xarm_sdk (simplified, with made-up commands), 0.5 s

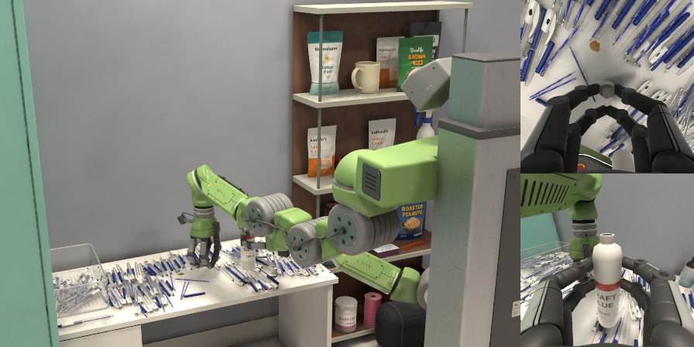R 599 248 160, 89 45 -9, 45 -89 1, 34, tips 19 -24 146, 18 26 146, -18 25 146, -18 -24 146. L 686 353 46, 0 0 -100, 60 -80 0, 16, tips 18 15 146, 18 -17 146, -18 -6 145, -18 5 146. Camera -1031 901 867, 88 -37 -29, -39 -92 -1
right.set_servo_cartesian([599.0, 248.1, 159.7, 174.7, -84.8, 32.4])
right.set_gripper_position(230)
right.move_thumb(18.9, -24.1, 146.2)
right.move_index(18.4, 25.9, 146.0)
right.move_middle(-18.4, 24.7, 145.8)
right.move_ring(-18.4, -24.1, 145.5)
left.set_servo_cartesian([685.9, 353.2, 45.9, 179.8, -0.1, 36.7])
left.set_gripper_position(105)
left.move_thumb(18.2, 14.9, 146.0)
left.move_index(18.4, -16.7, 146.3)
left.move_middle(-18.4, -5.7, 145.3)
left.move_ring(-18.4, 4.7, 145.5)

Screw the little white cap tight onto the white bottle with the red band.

right.set_servo_cartesian([605.9, 306.6, 144.2, 177.9, -85.1, 32.7])
right.set_gripper_position(130)
right.move_thumb(18.9, 9.7, 129.4)
right.move_index(17.4, -22.2, 117.9)
right.move_middle(-19.4, -21.4, 118.8)
right.move_ring(-19.4, 20.9, 119.5)
left.set_servo_cartesian([681.0, 366.9, 167.4, 179.8, 0.0, 17.9])
left.set_gripper_position(8)
left.move_thumb(18.2, -0.2, 139.6)
left.move_index(18.4, 6.5, 136.5)
left.move_middle(-18.4, 14.4, 134.2)
left.move_ring(-18.4, -15.6, 134.3)
